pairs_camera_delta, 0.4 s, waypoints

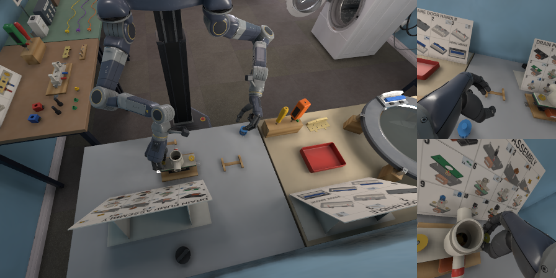R -202 105 833, -3 51 86, -34 81 -48, 16, tips 11 32 124, 25 60 125, 7 66 126, -10 43 56, -22 41 51. L 156 -70 870, -62 69 37, -56 -72 40, 36, tips 16 -21 124, 24 -72 125, 7 -72 126, -10 -40 66, -22 -39 59. Base. Camera 863, 3 -50 -86

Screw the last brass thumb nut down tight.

R: position x=-1 y=+0 z=+0 rotation rx=+0.1 ry=+0.1 rz=+0.2 grip=+12 thumb thumb_x=+1 thumb_y=-8 thumb_z=+0 index index_x=+0 index_y=+9 index_z=+0 middle middle_x=+0 middle_y=+7 middle_z=+0 ring ring_x=+0 ring_y=+0 ring_z=+1 little little_x=+1 little_y=-1 little_z=+1 | L: position x=+0 y=+0 z=+0 grip=-1 thumb thumb_x=+1 thumb_y=-1 thumb_z=+0 index index_x=+0 index_y=+0 index_z=+0 middle middle_x=+0 middle_y=-1 middle_z=+0 ring ring_x=+0 ring_y=+0 ring_z=+0 little little_x=+1 little_y=+1 little_z=+0 | base forward=+0 left=+0 turn_left=+0.0
